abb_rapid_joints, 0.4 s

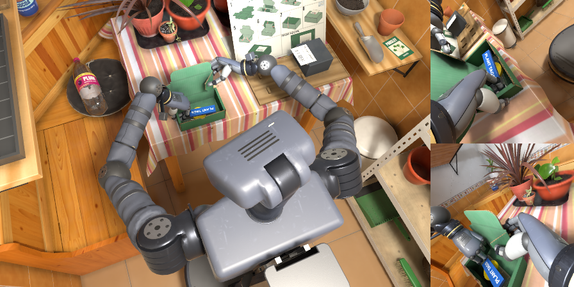R joints 43 38 -42 85 100 -41 20, 608 -86 894, -15 87 -46, 98 19 6, 25, tips 15 27 123, 21 66 125, 4 67 125, -13 65 122, -28 66 109. L joints 57 19 -56 74 74 -83 -53, 558 54 784, 3 17 -98, 9 98 18, 3, tips 16 -34 124, 22 -53 123, 5 -52 121, -10 -43 56, -22 -42 51. Torso joints 617. Base. Camera -84 161 1880, 40 -16 -90, -38 -93 0
T_ROB_R: MoveAbsJ [42.6,38.3,-42.5,85.4,100.5,-41.4,19.6], vmax, fine, tool0;
T_ROB_R: g_MoveTo 25.1;
T_ROB_R: Set_thumb [14.7,26.6,123.3];
T_ROB_R: Set_index [21.0,66.4,125.0];
T_ROB_R: Set_middle [3.6,67.1,125.1];
T_ROB_R: Set_ring [-12.6,64.6,121.8];
T_ROB_R: Set_little [-27.6,66.4,109.4];
T_ROB_L: MoveAbsJ [56.6,18.8,-55.7,74.0,74.3,-82.9,-52.7], vmax, fine, tool0;
T_ROB_L: g_MoveTo 3.4;
T_ROB_L: Set_thumb [16.3,-34.1,124.1];
T_ROB_L: Set_index [22.2,-52.7,122.7];
T_ROB_L: Set_middle [5.0,-52.1,120.6];
T_ROB_L: Set_ring [-10.3,-42.7,55.6];
T_ROB_L: Set_little [-22.0,-42.0,50.6];
Set_torso [616.5];
Set_base [0.0,0.0,0.0];

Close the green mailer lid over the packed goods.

T_ROB_R: MoveAbsJ [42.9,37.8,-42.5,84.4,100.6,-41.7,19.2], vmax, fine, tool0;
T_ROB_R: g_MoveTo 13.3;
T_ROB_R: Set_thumb [15.9,34.4,122.6];
T_ROB_R: Set_index [21.0,60.7,124.1];
T_ROB_R: Set_middle [3.7,63.0,124.1];
T_ROB_R: Set_ring [-12.6,60.5,121.8];
T_ROB_R: Set_little [-27.7,62.4,109.4];
T_ROB_L: MoveAbsJ [56.1,18.1,-56.4,71.5,73.9,-82.2,-54.1], vmax, fine, tool0;
T_ROB_L: g_MoveTo 0.0;
T_ROB_L: Set_thumb [18.2,-63.9,111.3];
T_ROB_L: Set_index [20.8,-44.2,118.7];
T_ROB_L: Set_middle [5.0,-46.1,118.2];
T_ROB_L: Set_ring [-10.5,-42.6,55.8];
T_ROB_L: Set_little [-21.6,-42.0,50.6];
Set_torso [615.5];
